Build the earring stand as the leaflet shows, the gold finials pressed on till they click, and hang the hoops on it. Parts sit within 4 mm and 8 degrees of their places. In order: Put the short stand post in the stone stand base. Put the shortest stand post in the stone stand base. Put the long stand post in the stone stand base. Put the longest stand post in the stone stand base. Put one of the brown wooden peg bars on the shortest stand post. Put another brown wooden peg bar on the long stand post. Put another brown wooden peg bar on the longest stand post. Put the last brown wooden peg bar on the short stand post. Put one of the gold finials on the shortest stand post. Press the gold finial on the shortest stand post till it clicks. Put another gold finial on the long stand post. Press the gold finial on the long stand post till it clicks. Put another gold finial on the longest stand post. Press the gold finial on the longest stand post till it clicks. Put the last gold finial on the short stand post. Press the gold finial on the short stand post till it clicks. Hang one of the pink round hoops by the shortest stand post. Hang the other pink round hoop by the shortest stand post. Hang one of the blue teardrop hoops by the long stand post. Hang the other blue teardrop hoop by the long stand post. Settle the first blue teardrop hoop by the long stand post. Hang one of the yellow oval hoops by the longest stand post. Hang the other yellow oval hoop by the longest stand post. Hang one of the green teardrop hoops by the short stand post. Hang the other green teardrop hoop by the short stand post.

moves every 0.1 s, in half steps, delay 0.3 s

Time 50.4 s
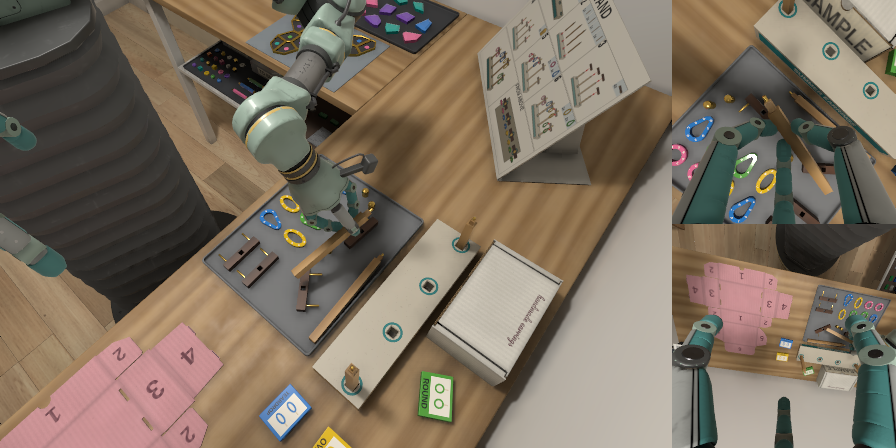C559 R430565286500600500586500551142t500418647i571541647m429541647e364517265 L503649334545589492545469416017t500517647i514491645m486492645e495595407

L548464475506524459500
L547466474506524459500
L544468474506524459500
L544470477506524459500
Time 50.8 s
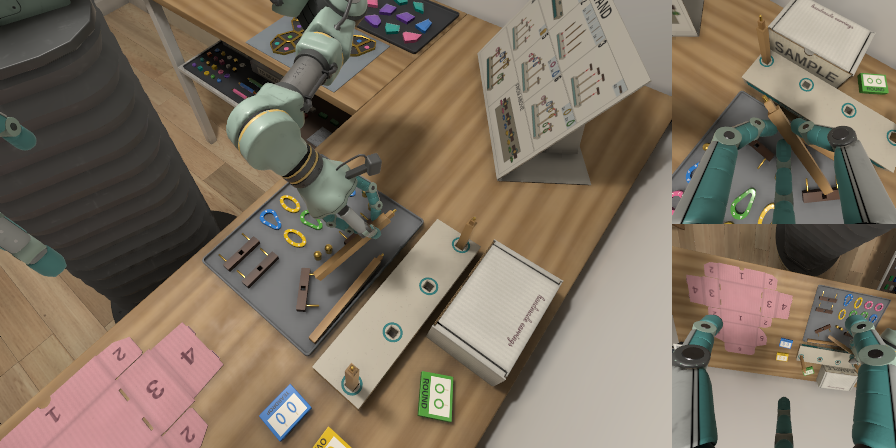C559 R430565286500600500586500551142t500418647i571541647m429541647e364517265 L512642329563577487525464410017t500517647i514491645m486492645e496594404

L541472476508526461500
L539474478508526461500
L538476479508526461500
L535480482508526461500
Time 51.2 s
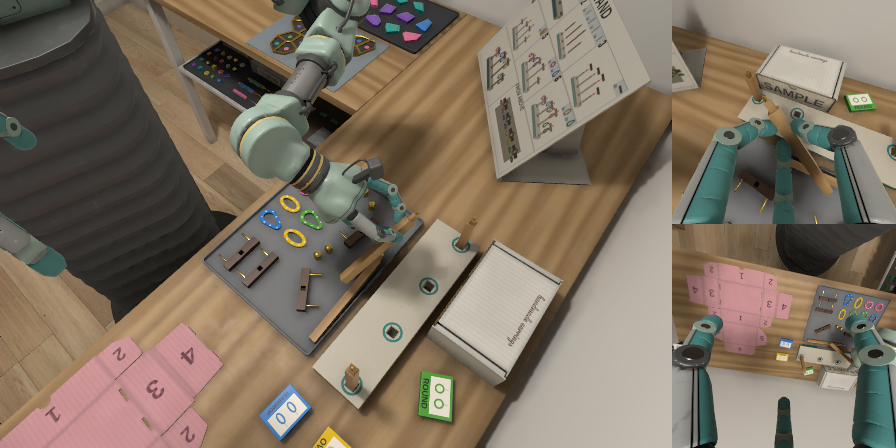C559 R430565286500600500586500551142t500418647i571541647m429541647e364517265 L521637324577561479504463407017t500517647i514491645m486492645e497592403

L531484483506526462500
L528486483506528462500
L525488486506528462500
L525490488506528462500
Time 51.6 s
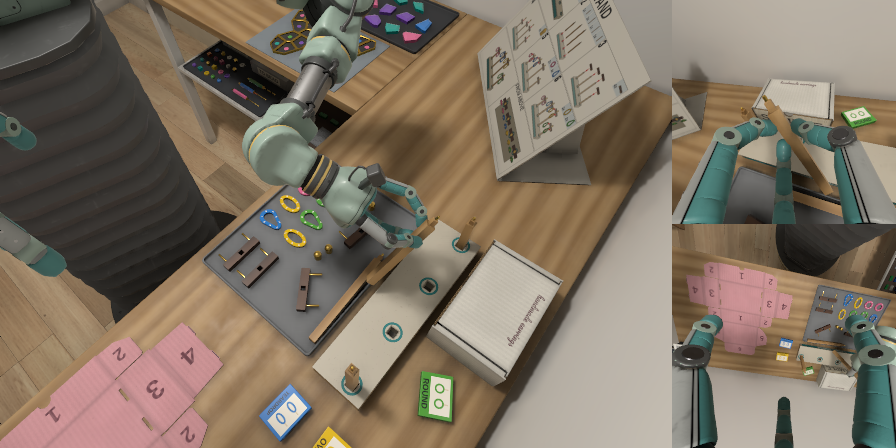C559 R430565286500600500586500551142t500418647i571541647m429541647e364517265 L528633320585544469483469407017t500517647i514491645m486492645e498590403

L520492490507528464500
L517496492507528464500
L513500494506528462500
L510504496505528463500
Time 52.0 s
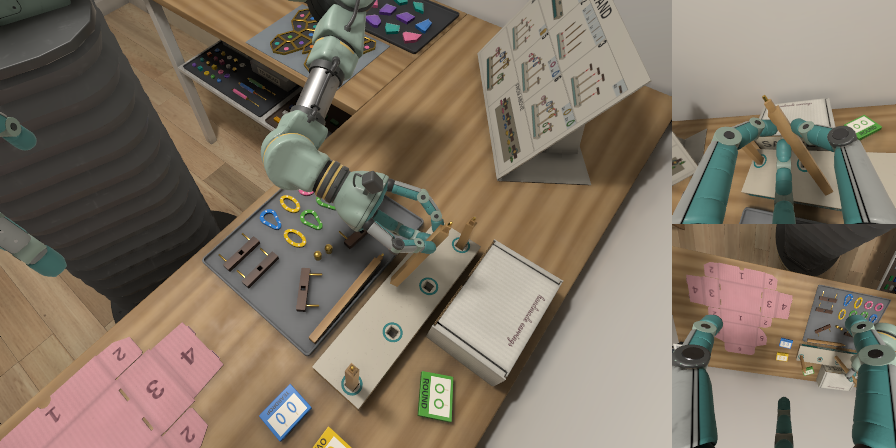C559 R430565286500600500586500551142t500418647i571541647m429541647e364517265 L533631317587526457462478410017t500517647i514491645m486492645e499587404

L506506497504526466500
L503506500504524472500
L500504500504516480500
hold
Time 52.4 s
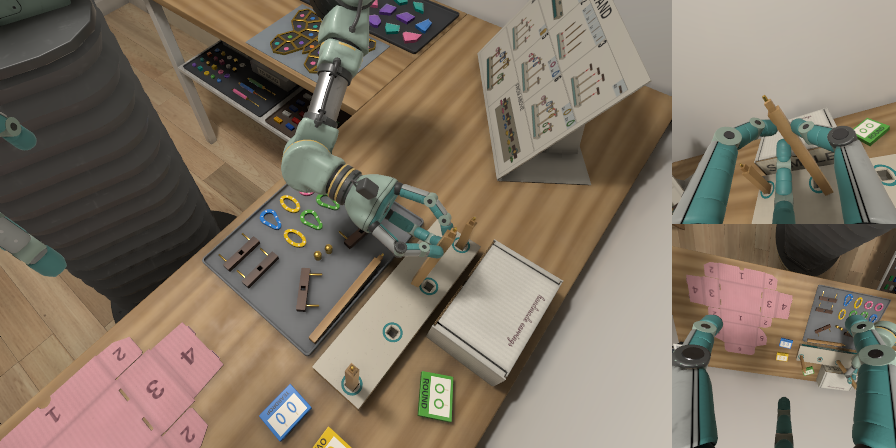C559 R430565286500600500586500551142t500418647i571541647m429541647e364517265 L536631315582509444445491417017t500517647i514491645m486492645e500586406

hold
hold
hold
hold
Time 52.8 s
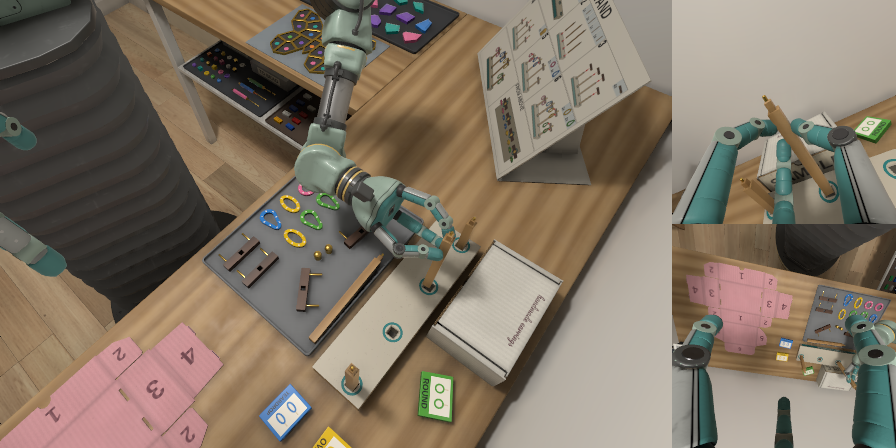C559 R430565286500600500586500551142t500418647i571541647m429541647e364517265 L536632315577500436436500423017t500517647i514491645m486492645e500587406

hold
L497494500
hold
hold
L499494501
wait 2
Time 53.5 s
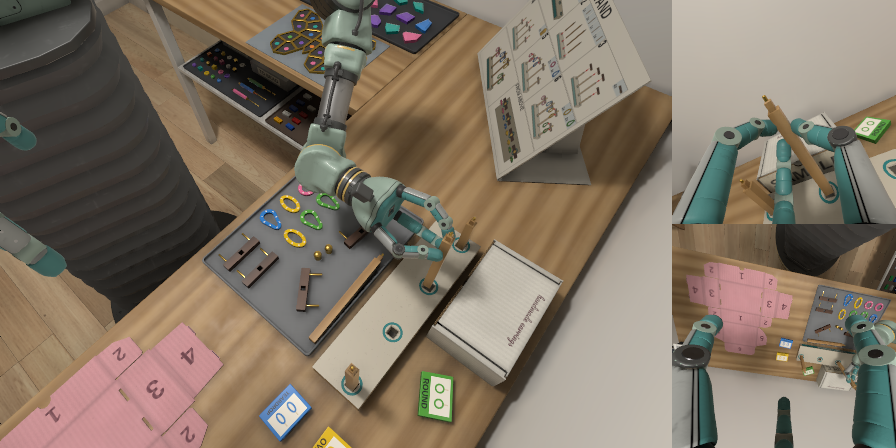C559 R430565286500600500586500551142t500418647i571541647m429541647e364517265 L536632314577500436436500423017t500517647i514491645m486492645e500587406

hold
L497498500500502500500
L499500501499508499500
L500504503499514499500
L498508504500518497500
L498512504500516497500
L497512503
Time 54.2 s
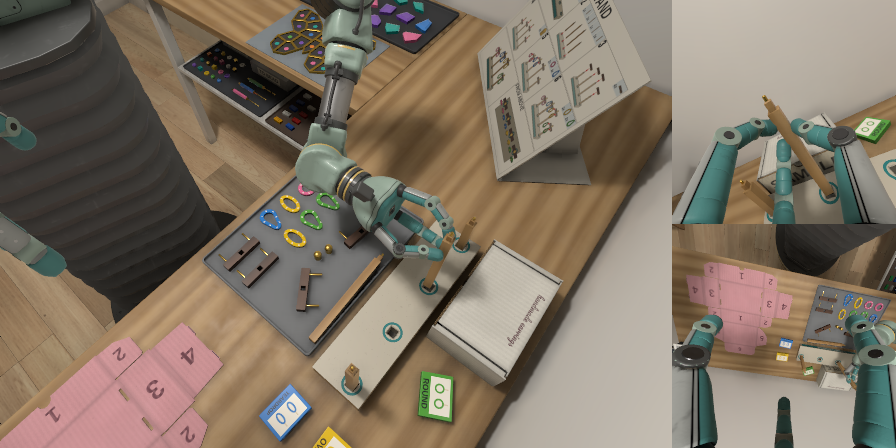C559 R430565286500600500586500551142t500418647i571541647m429541647e364517265 L536632314576500435435500424017t500517647i514491645m486492645e500586406

L499512501499506499500
L497512500
L497512500
L496510501
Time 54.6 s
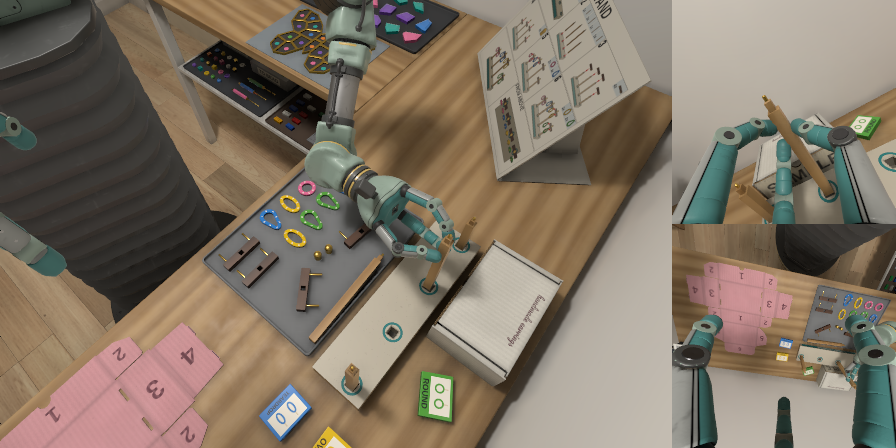C559 R430565286500600500586500551142t500418647i571541647m429541647e364517265 L536634315570499428428501430017t500517647i514491645m486492645e500585407

L496510501
L497510503
L499512501
L497510500
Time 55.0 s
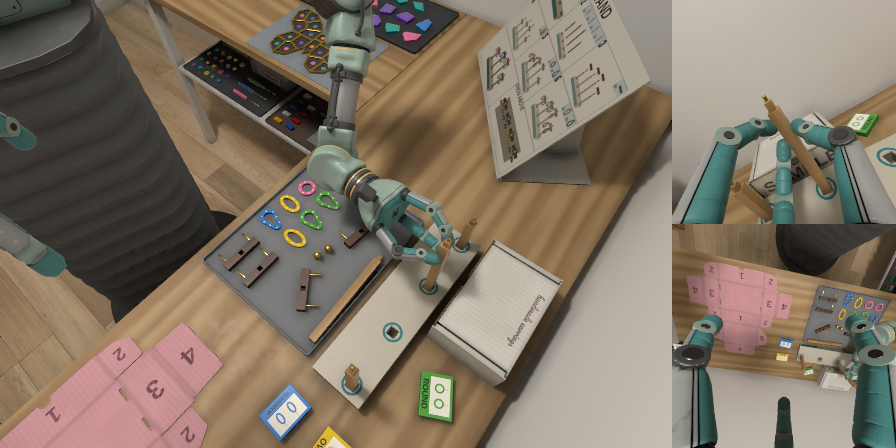C559 R430565286500600500586500551142t500418647i571541647m429541647e364517265 L536636315569498427427500431017t500517647i514491645m486492645e500587407

L497510500
hold
hold
hold
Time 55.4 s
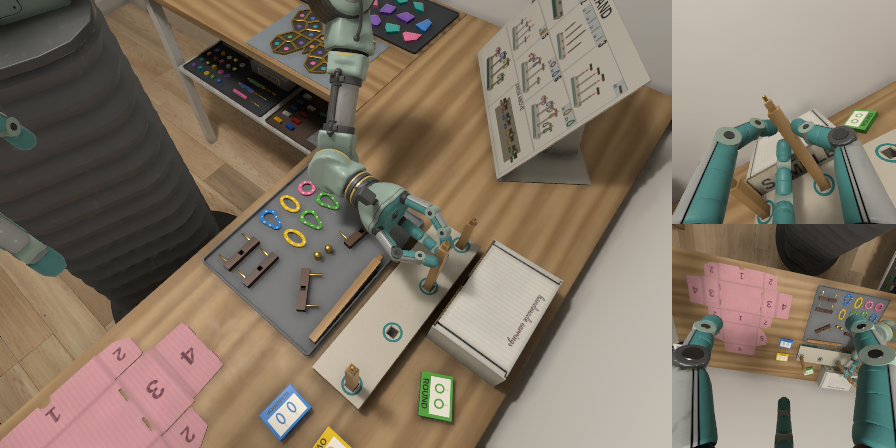C559 R430565286500600500586500551142t500418647i571541647m429541647e364517265 L536639315569498427427500431017t500517647i514491645m486492645e499588406

hold
Lt500513500i512493499m489493499
Lt500518499i510494498m490494498
Lt500517497i510494497m490494497
Lt500505500i505497501m495497501
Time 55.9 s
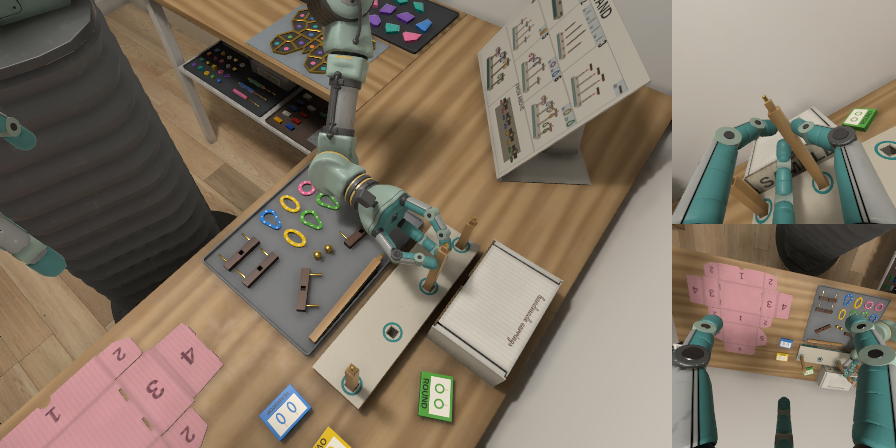C559 R430565286500600500586500551142t500418647i571541647m429541647e364517265 L537640315569498427427500431017t500517647i514491645m486492645e499589406

Lt500494501i500500503m500500503
Lt500491502i498502503m502502504
Lm504502502
hold
